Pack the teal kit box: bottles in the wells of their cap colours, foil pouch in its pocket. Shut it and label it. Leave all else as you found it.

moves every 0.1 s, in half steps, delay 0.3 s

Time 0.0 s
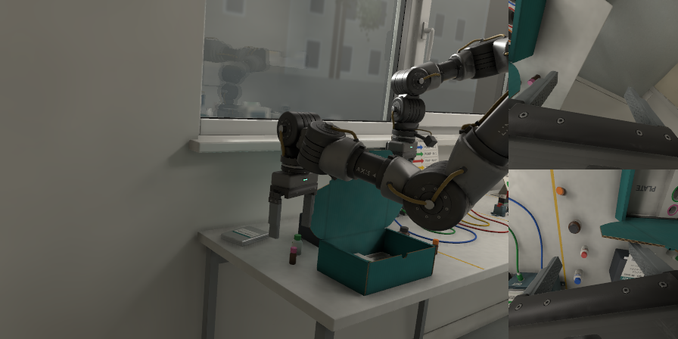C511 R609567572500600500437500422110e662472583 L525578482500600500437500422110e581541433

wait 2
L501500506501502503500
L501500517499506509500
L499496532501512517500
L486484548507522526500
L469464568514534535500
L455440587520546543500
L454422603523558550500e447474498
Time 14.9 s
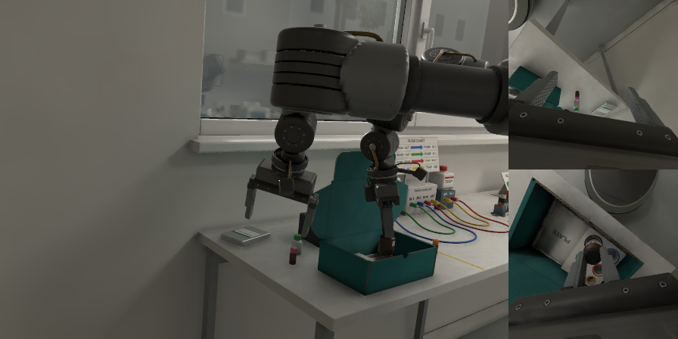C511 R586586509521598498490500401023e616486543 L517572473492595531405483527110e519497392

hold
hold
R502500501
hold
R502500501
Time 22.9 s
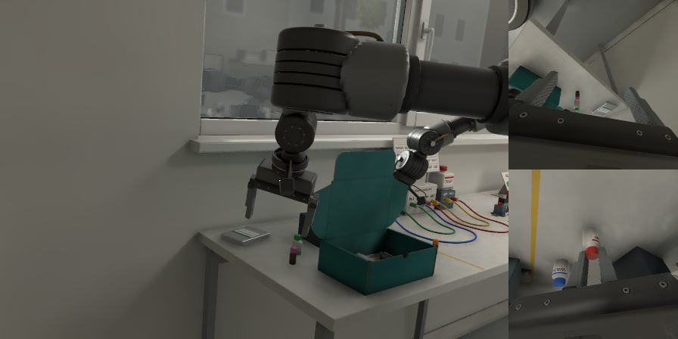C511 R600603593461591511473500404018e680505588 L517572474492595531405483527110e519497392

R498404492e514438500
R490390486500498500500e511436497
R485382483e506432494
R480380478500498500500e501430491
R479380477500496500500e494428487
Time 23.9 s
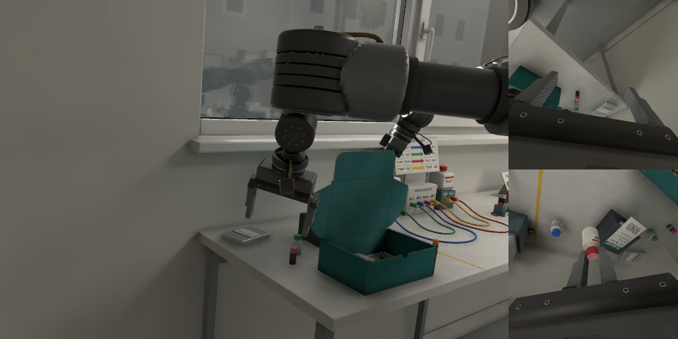C511 R596560587459591510475500403018e683480586 L517572474492595531405483527110e519498392

R472408424498496499500e466438467
R471418411500494500500e462440462
R470426404
R472436398500496500500
R470444394498496499500
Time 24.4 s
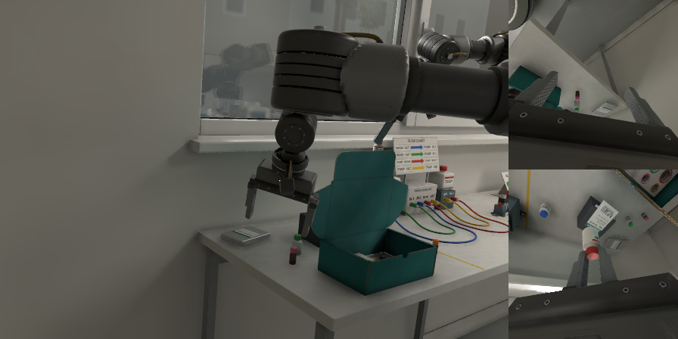C511 R590535574459591509478500402018e678464580 L517572474492595531405483527110e519498392

R472454390498494499500
R469462387500494500500e444454446
R472472383500496500500e443458441
R471484380500496500500e437466439
R469506384500494500500e432484443
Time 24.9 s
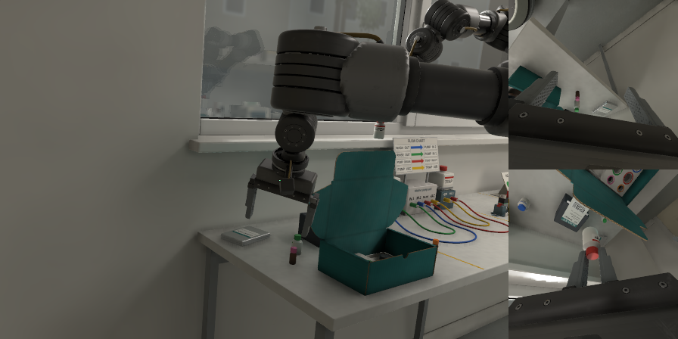C511 R582519548459591507482500402018e666452569 L517572474492595531405483527110e519498392

R467528390500494500500e423498445
R469564410500494500500e422520458
R472588431e425540472
R478610456497496501500e432558488
R484618476497496501500e442570499
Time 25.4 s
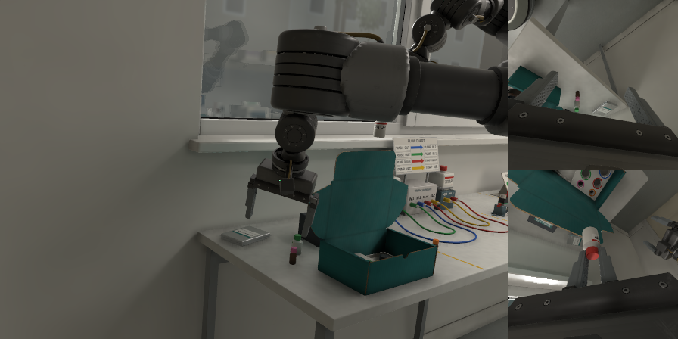C511 R575518520459591506486500401018e650445555 L517572473492595531405483527110e519498392

R488622493
R492624502500496500500
R491622506
R491622506e465588511
R491620506e468588506
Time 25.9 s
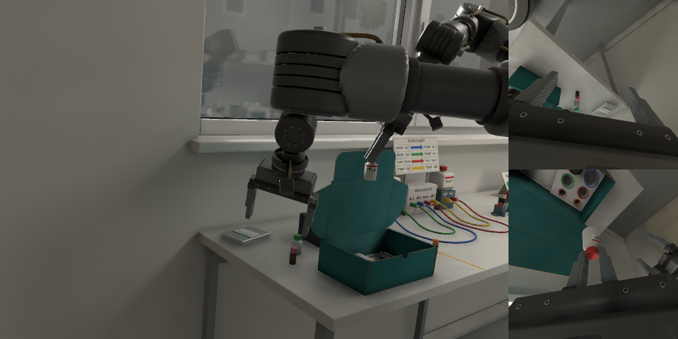C511 R569544509459591504490500401018e633459551 L517572474492595531405483527110e519498392

R493616507502498501500e476588508
R496610507e483584508
R494598506499498502500e489578507
R495582504
R499562502
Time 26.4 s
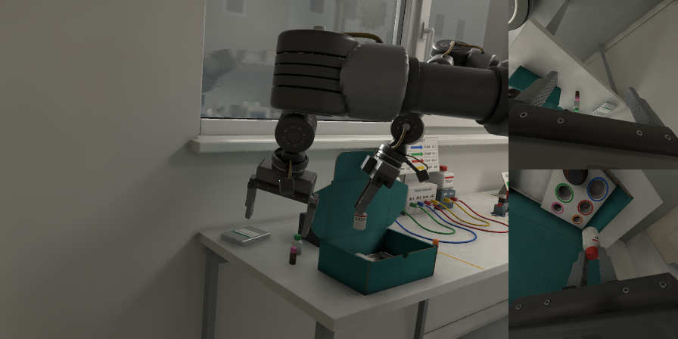C511 R567574511459591504491500400018e625481554 L517572473492595531405483527110e519498392

R502534501
hold
R500500500
hold
hold
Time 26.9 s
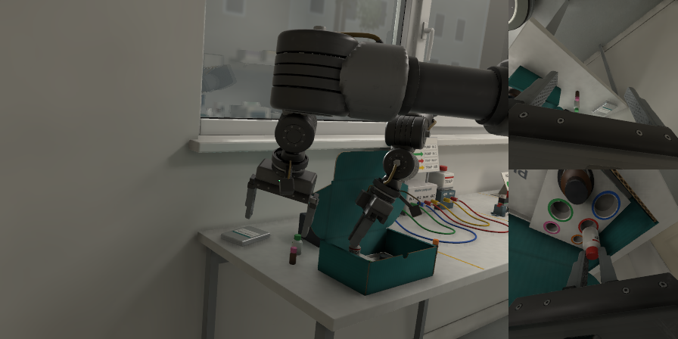C511 R566592512458591503492499400018e623497555 L517572474492595531405483527110e519498392

R502512501501498498500
R501524503
R501532503
R499530502
R500528500
R500524500e496512495
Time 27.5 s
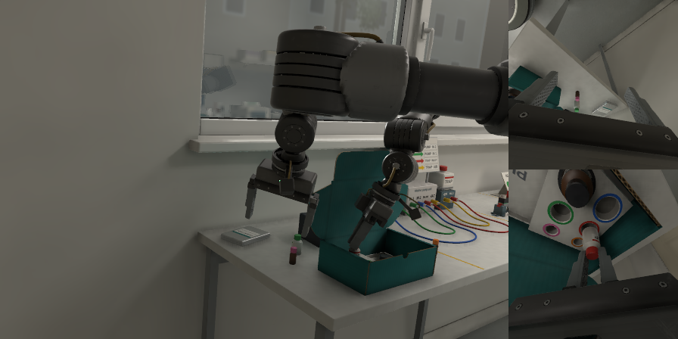C511 R566595512459591503493500400018e622498555 L517572473492595531405483527110e519498392

R502516501e493504496
Re498502496 Le499498502
hold
hold
hold
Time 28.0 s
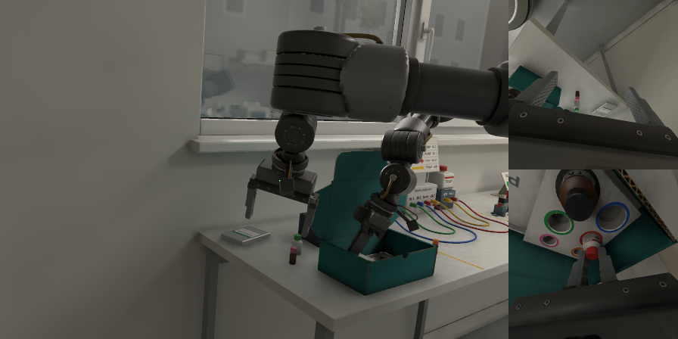C511 R566601512459591503493500400018e622503554 L517572474492595531405483527110e519498392

hold
R500498500500500500513
hold
R500500500
hold
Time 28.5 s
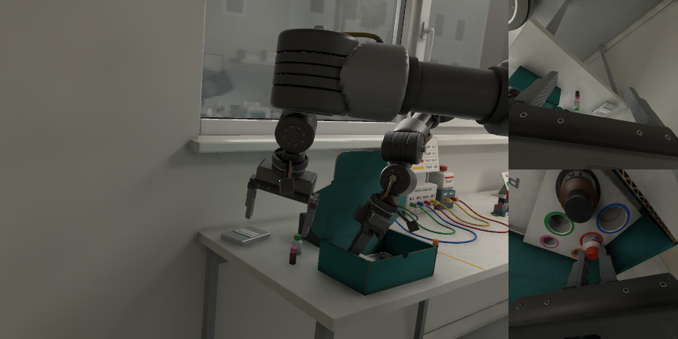C511 R566601512459591503493500400018e622503554 L517572474492595531405483527110e519498392

R501496498
R506476499
R510452499
R515426498501496498500
R520410498503492495503
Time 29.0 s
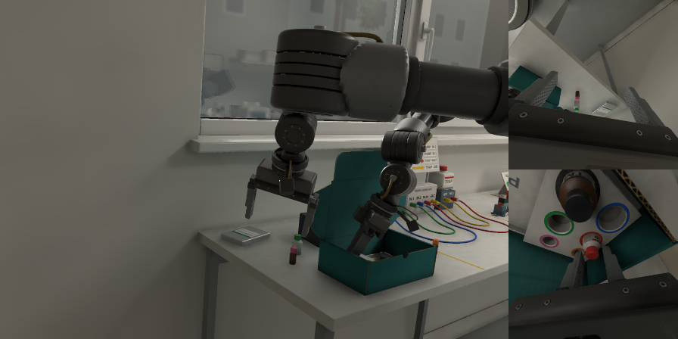C511 R566600512459591503493500400031e622502554 L517572474492595531405483527110e519498392

R521396497504480490500e516404501
R520392494503470483504
R520384494504460479500
R525384494506454475503
R528380504508448476500e533398485
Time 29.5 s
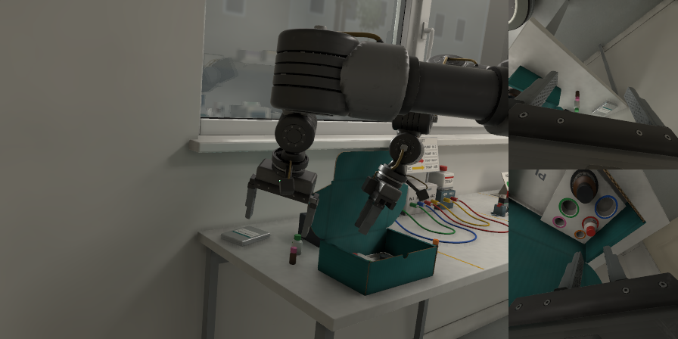C511 R570580512463593501502502400038e624488556 L517572474492595531405483527110e519498392

R533386516508446476504e539404487
R541394537509444478500e547412492
R548404556508442479500
R554420576509444482500
R556436592508448486505
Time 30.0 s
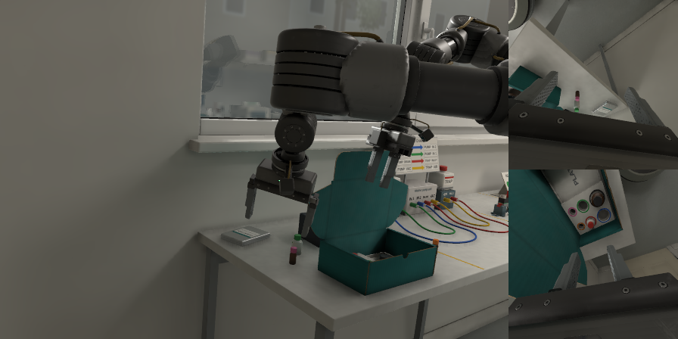C511 R577552513482598495542503409045e632464554 L517572473492595531405483527110e519497392

R558452600509450489500e567456518
R556464603508452491500
R550480609510454492500
R544496615510454495504
R533516617512454496500
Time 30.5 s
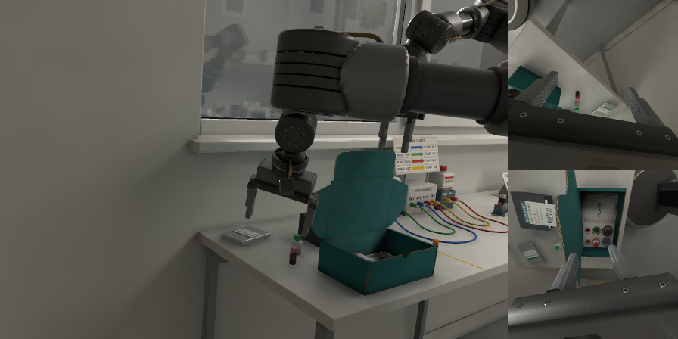C511 R590535533496600498578502437050e648449557 L517572474492595531405483527110e519498392

R525532619514454497500
R514548613514456497500e510532532
R507558610514458500500e504546535
R497570602514460500500e498562541
R491576598514462500500e493568538
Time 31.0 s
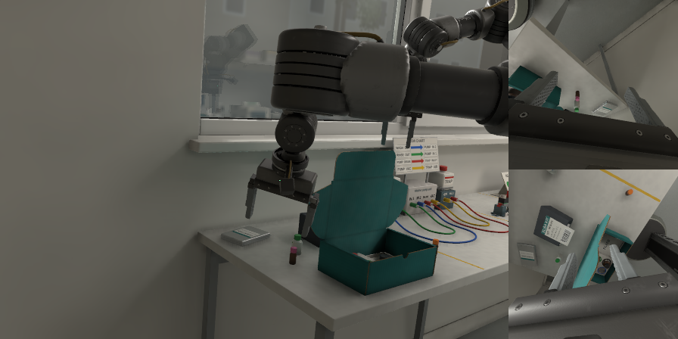C511 R599538561499600506596503472054e659448563 L517572474492595531405483527110e519498392

R487582593513464501500e490578539
R483586588513466501500e493584538
R480588584513466501500e490588534
R479588583513468501500e490584527
R479590583512468503500e491584522
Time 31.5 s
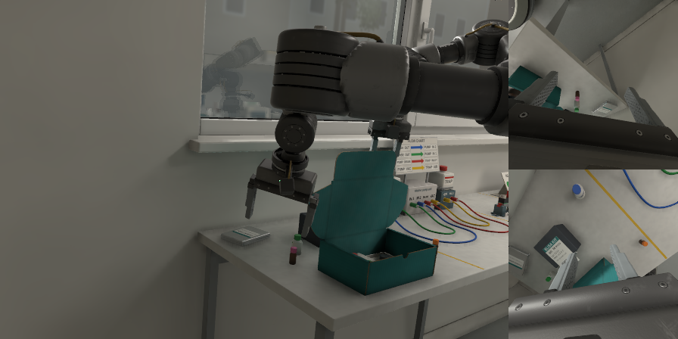C511 R598555585496599516600503504054e658462572 L517572474492595531405483527110e519498392

R478590585512468503500e490576515
R477588582514468504500e492582514
R477584578512470503500
R481570564511476502500
R485550547508482503500
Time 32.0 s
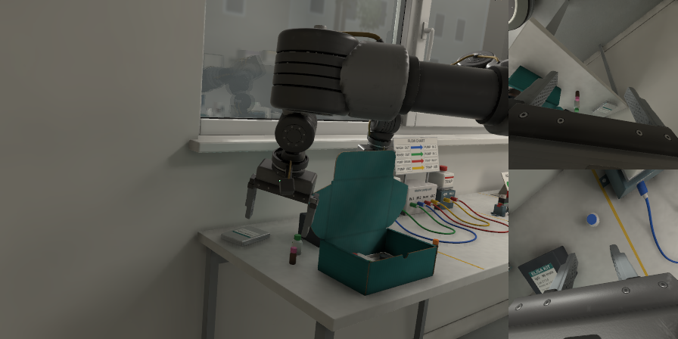C511 R594577606490597523595502532054e656483578 L517572474492595531405483527110e519497392

R490526524505490503500
hold
R498502499
hold
hold
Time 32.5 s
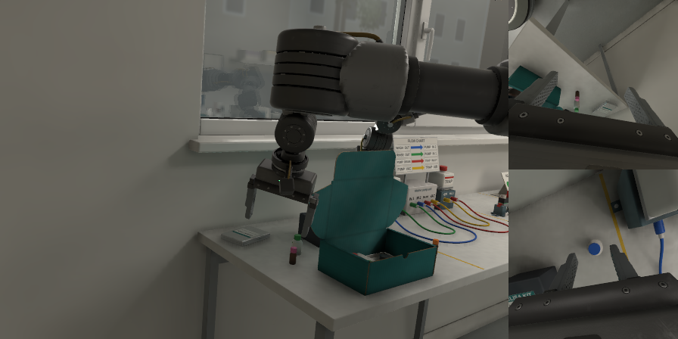C511 R591590619485595527588500547054e653496579 L517572474492595531405483527110e519497392

hold
R497514501500500500497
R498530503500500500492
R497542505
R496546507500500500497
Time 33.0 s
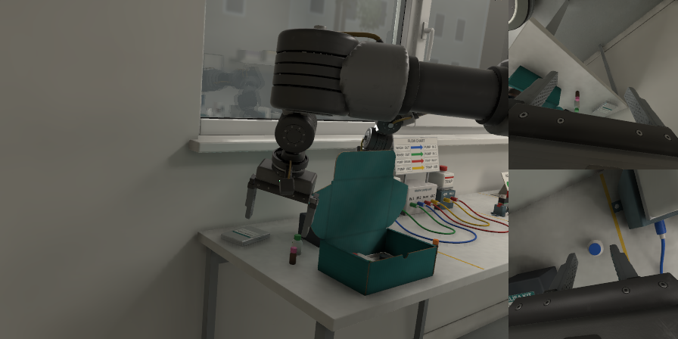C511 R591590618485595528588500547054e653496579 L517572474492595531405483527110e519497392

R496544507
R497538505
R499522502
hold
hold
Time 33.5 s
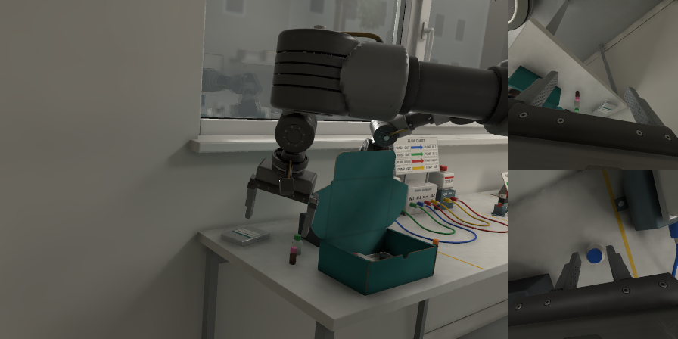C511 R590600620485595528588500547043e650504577 L517572474492595531405483527110e519497392

R500498500500500500477
hold
R500500500
hold
hold
hold
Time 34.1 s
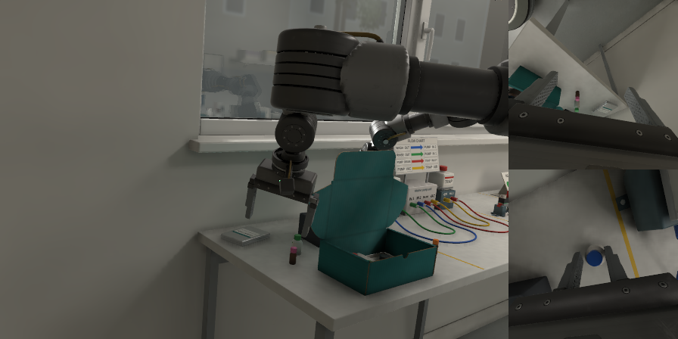C511 R590602620485595528588500547029e649506577 L517572474492595531405483527110e519497392

R503476499500500500495
R505450496
R508416484502498501500
R515402469501494498500
R515388457500490500500
R519388451500488500500
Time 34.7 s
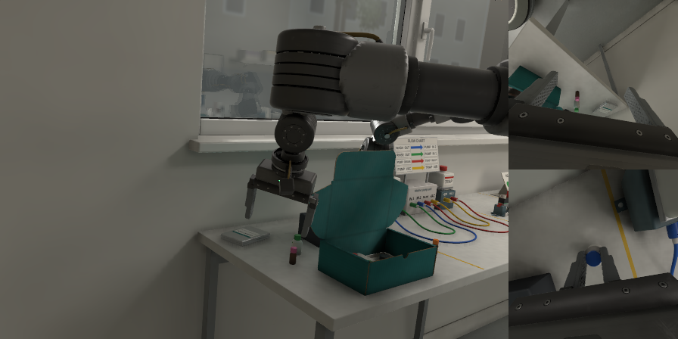C511 R590596620485595528588500547023e650503578 L517572474492595531405483527110e519497392

R521386447500486500500
R519388446498486499500
R519386446498486499500
R517388442498486499500
R515390439499484497500
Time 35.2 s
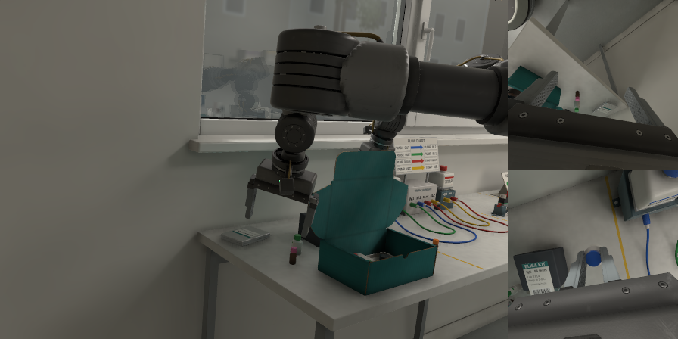C511 R594569608482594527584500555023e662483581 L517572474492595531405483527110e519498392

R510390431499484497500e525426478
R505398423500482500500e517428473
R499404415500482500500e510432469
R491414405498482499500e499428460
R484422398498482499500e489428453
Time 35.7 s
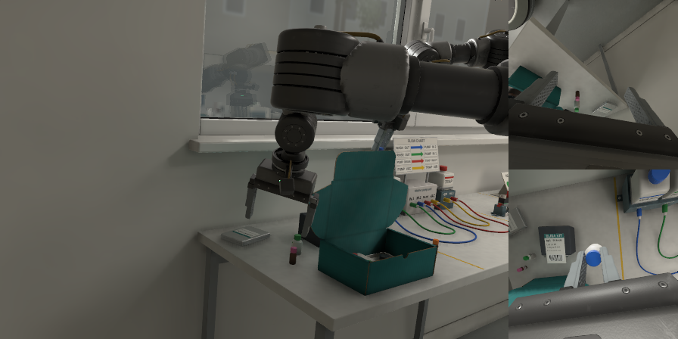C511 R598542594479595525576500565023e671466579 L517572474492595531405483527110e519497392

R473436391498480499500e478440453
R468448386500480500500e466454455
R462462384500480500500e458462455
R459474385498480499500
R455486383498480499500
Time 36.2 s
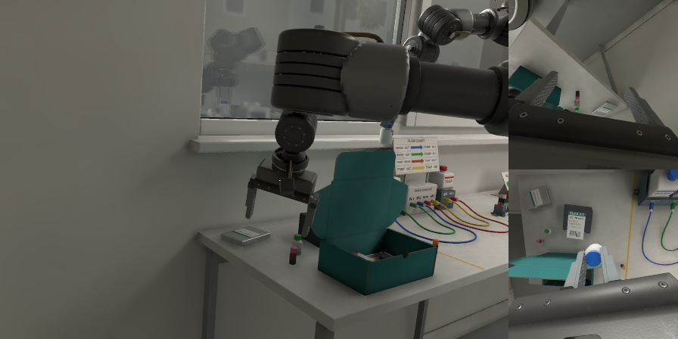C511 R594523569475595521565500576023e671449569 L517572473492595531405483527110e519498392

R455498380500478500500
R456518381500476500500
R459534385500476500500e433504456
R464556395498474499500e431518464
R468574407499474502500e433530472
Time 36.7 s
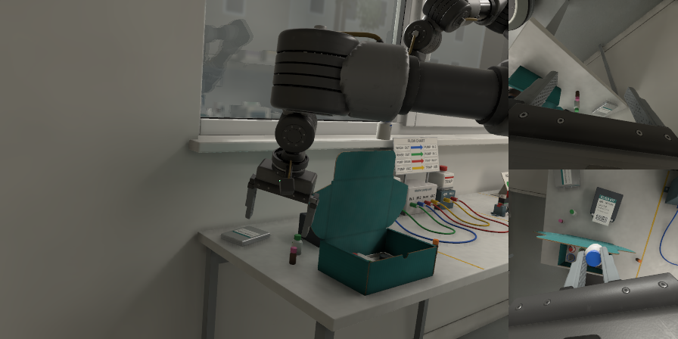C511 R583519541473595517550499586023e658442558 L517572474492595531405483527110e519498392

R478592422499474502500
R484604436499474502500
R490612449498476499500
R494618456498476499500
R497620463500478500500
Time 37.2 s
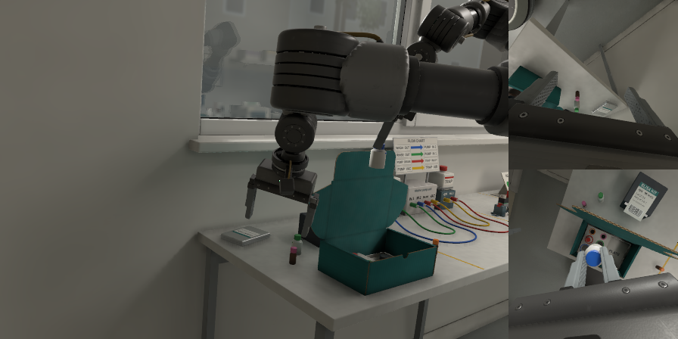C511 R575536517470595510530499595023e641448549 L517572473492595531405483527110e519498392

R497620463499478502500
R498616466499480502500
R497610470500482500500
R499600476502484501500
R499590483500488500500
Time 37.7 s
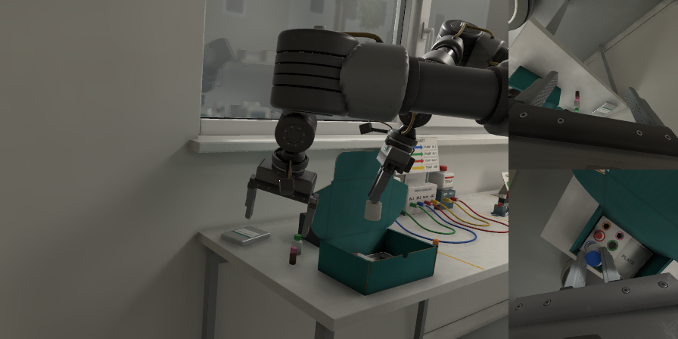C511 R574566507469595503511500599023e626468549 L517572474492595531405483527110e519498392

R501576491
R501562498500498500500
R501536498
hold
hold
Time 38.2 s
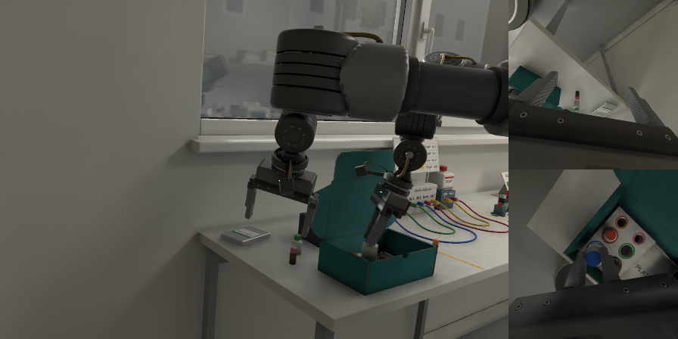C511 R573590502469595500501500600023e618490548 L517572474492595531405483527110e519498392

hold
hold
R501512503
R501524503
R502532501
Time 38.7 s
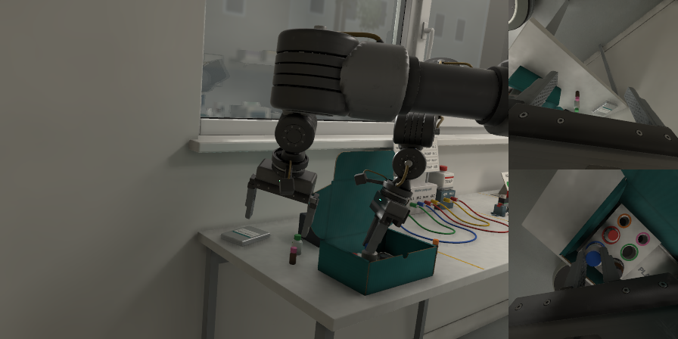C511 R573591502468595501501500600023e618491548 L517572473492595531405483527110e519498392

R502530501
R502528501
R502524501
R500516500
hold
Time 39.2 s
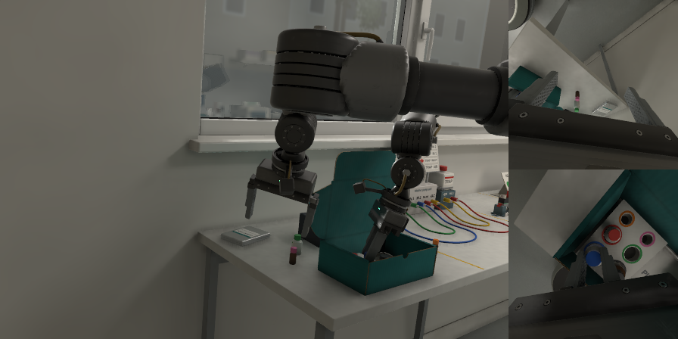C511 R573597502468595500501500600023e618496548 L517572473492595531405483527110e519498392

R500500500
hold
hold
R500500500499500502513
hold
hold
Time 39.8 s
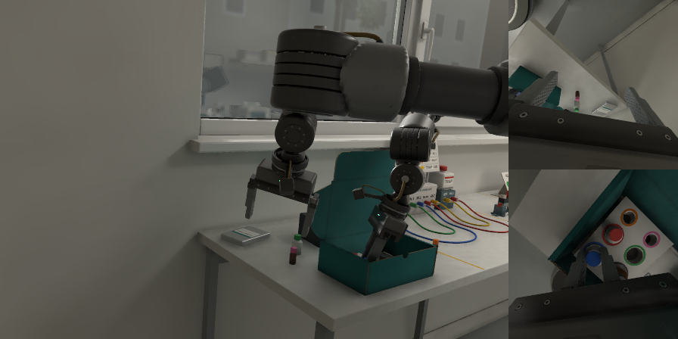C511 R573600502468595501501500600023e617499548 L517572473492595531405483527110e519498392

hold
R503488499
R506466501e501464498
R513440506499496497500e510440506
R520422513500492493500e519430514
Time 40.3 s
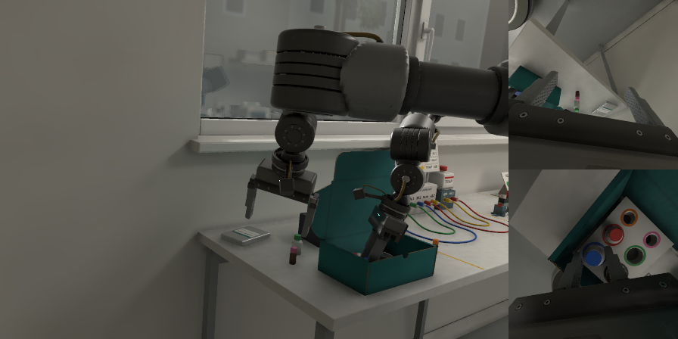C511 R574600502468595500501500600036e618499548 L517572474492595531405483527110e519498392

R533418530502482485504e534426528
R546426555504470474500e544426535
R563448572506460468503e549436538
R581472579508454468500
R595496578509454470500
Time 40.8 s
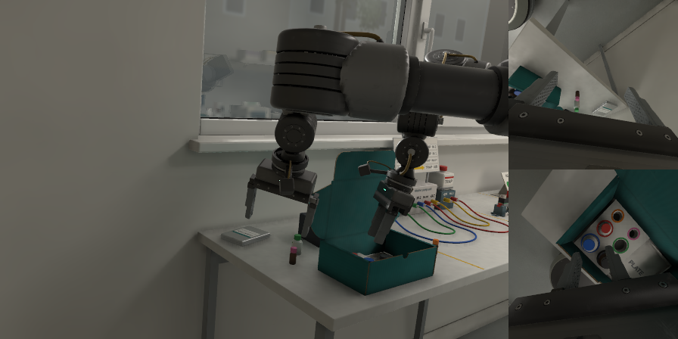C511 R578584506474597499493499600040e621486551 L517572473492595531405483527110e519497392

R602512575510456473500
R604522572510458476503
R602526571511460479500e531498526
R598528573513464480500e527504524
R593530577515466479500e529524532
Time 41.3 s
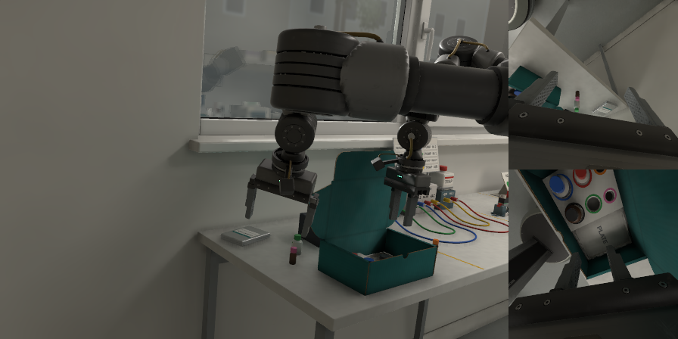C511 R602581526501600502454499589045e635476562 L517572474492595531405483527110e519498392

R590530582517470477500e528532534
R585528591518472478500
R575526594520476479500
R571526594523478479500
R560520582519484481500
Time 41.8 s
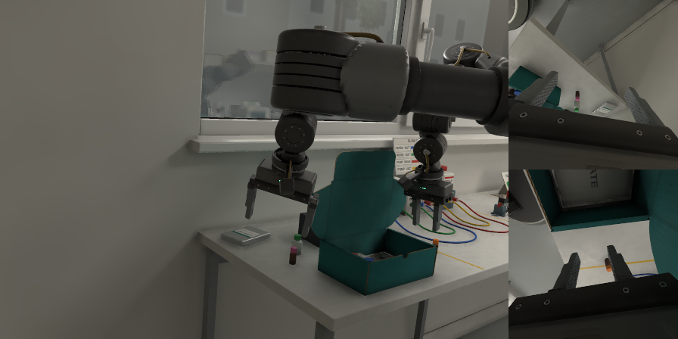C511 R623588543515598514432500573045e641479569 L517572473492595531405483527110e519498392

R546514566516488486500
R529508544510492492500
hold
R504502505
hold
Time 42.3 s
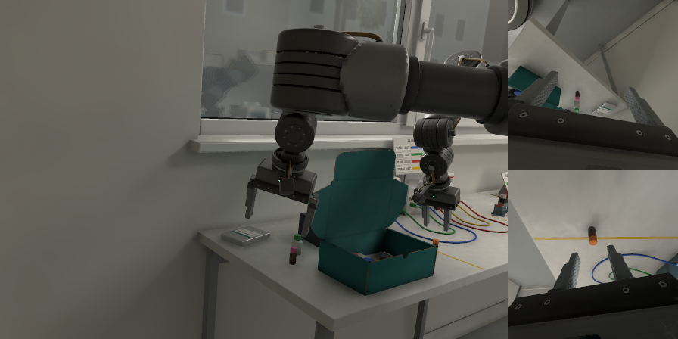C511 R638593563525592531422501562045e645484573 L517572474492595531405483527110e519497392

hold
hold
R502514501501500498497
R502528504e489518498
R506542506503500499500e492532502
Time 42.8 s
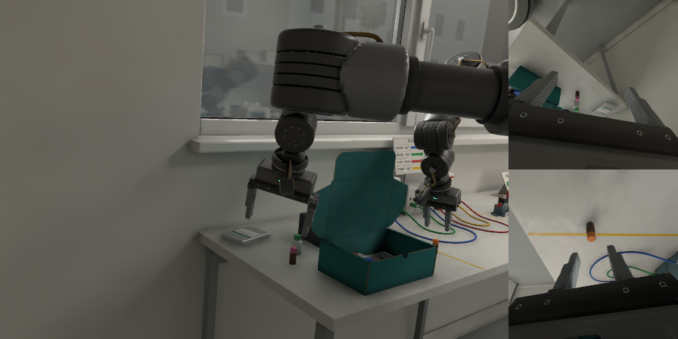C511 R639593565526591533421501561045e646485573 L517572473492595531405483527110e519497392

R505544508502500501492e502542508
R506544506
R505536508
R504522505
hold
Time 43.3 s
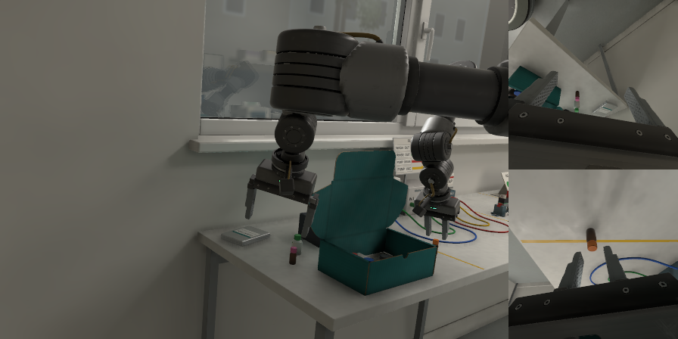C511 R640601566527590534421501561034e644491573 L517572473492595531405483527110e519498392

hold
R499500497502500501478
R500500500
hold
hold
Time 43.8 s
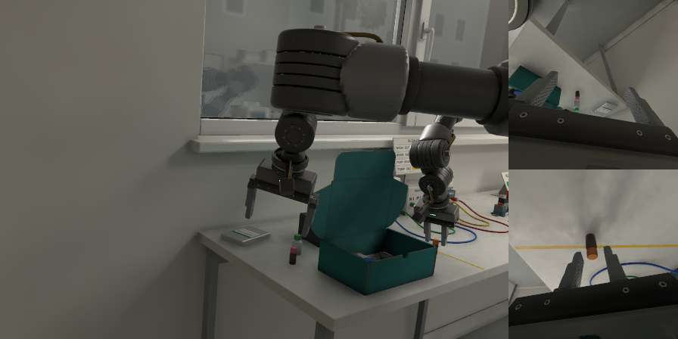C511 R640605567526590534421500561034e645496574 L517572473492595531405483527110e519498392

hold
R500500500500500500495
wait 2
R499476497498500499500
R497450493
R487426483497494501500
R480418468500488500500
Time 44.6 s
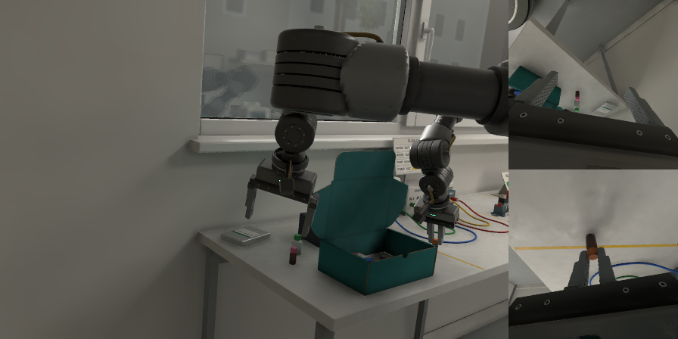C511 R640605567526590534421500561015e644496574 L517572474492595531405483527110e519498392

R460422447500478500500
R443436429501468498500
R429450418501460498500e425456425
R420460412500452500500e423462416
R411470416500448500500e426460407
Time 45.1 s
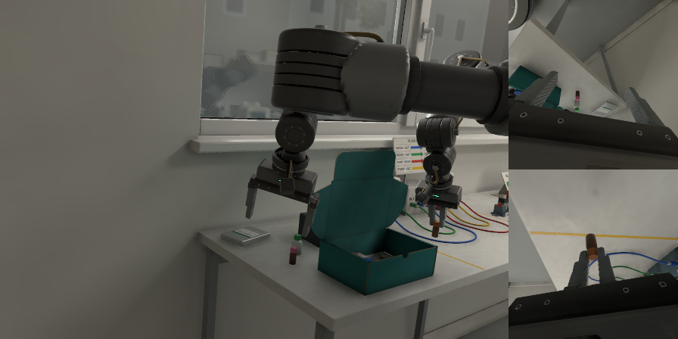C511 R636589561523591535416500555015e643483571 L517572474492595531405483527110e519498392

R404478423500444500500e434460405
R397490435500440500500e448474418
R390496446498438499500e461492438
R383504453499440502500e470508458
R379506455499442502500e474520470
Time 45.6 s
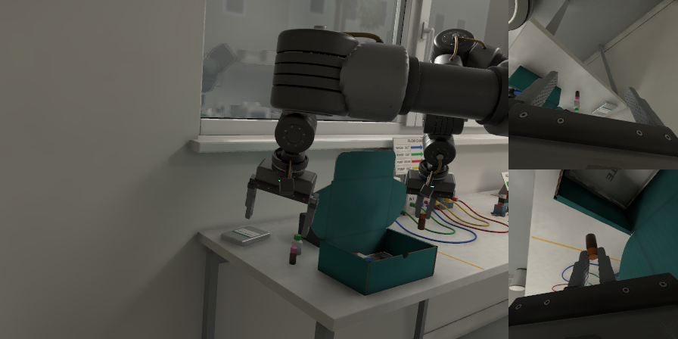C511 R616580541508590542401500517015e624473550 L517572473492595531405483527110e519498392

R378510457499446502500
R379510460499452502500
R382514462499460502500
R390520464499466502500e474538470
R411534473499474502500e477554481
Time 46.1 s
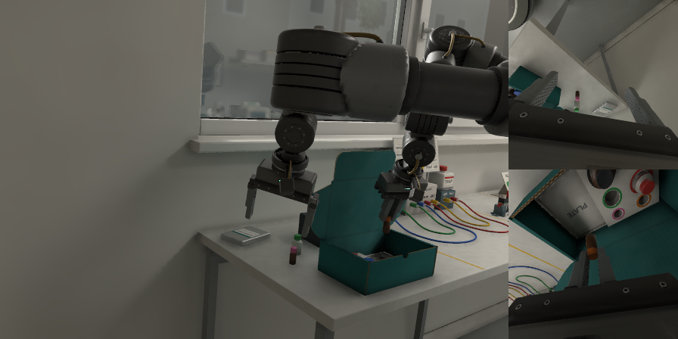C511 R587580529487591540405501468015e616474538 L517572474492595531405483527110e519498392

R436550481501482503500e481570493
R466558490501490503500e485572498
R489556498e491554499
R501536503500500500500e496530500
hold
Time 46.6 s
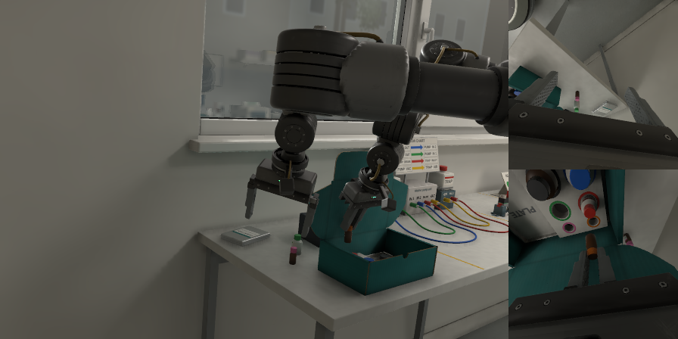C511 R563587521477591535417501444015e610485532 L517572473492595531405483527110e519497392

R502502501
hold
hold
hold
R501512503
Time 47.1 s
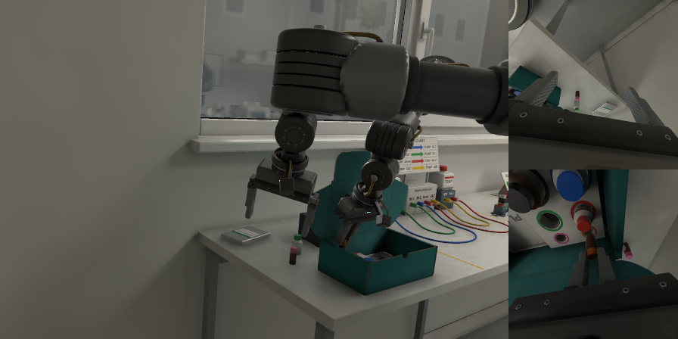C511 R561595521476591535418500442015e609493531 L517572473492595531405483527110e519497392

R501524506
R502532504
R501530503
R500528500499500502500
R500524500
R503516499
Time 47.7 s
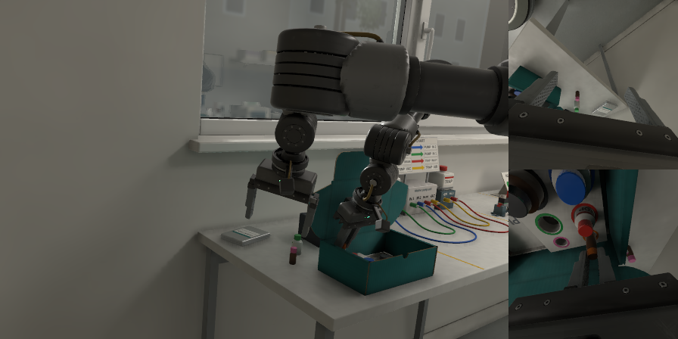C511 R562598521476591535418501442015e609496531 L517572473492595531405483527110e519497392

hold
R500500500
hold
hold
R500500500500500500513
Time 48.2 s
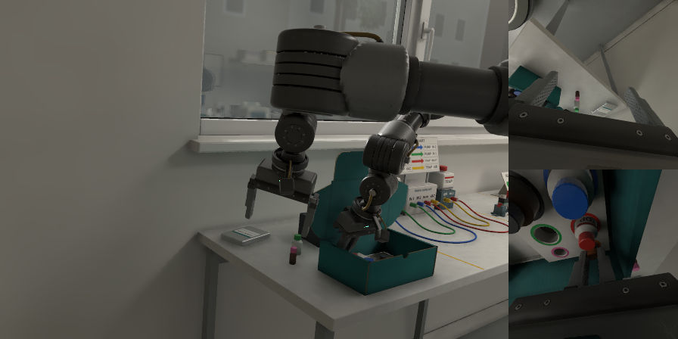C511 R562603521475591534418500442015e608499531 L517572473492595531405483527110e519497392

hold
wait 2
R501486498 L493504493500498500500
R506464494 L478512482501496498500
R513438491500504500500 L459522463500494496500
R522418490498510499500 L441532447503490492500
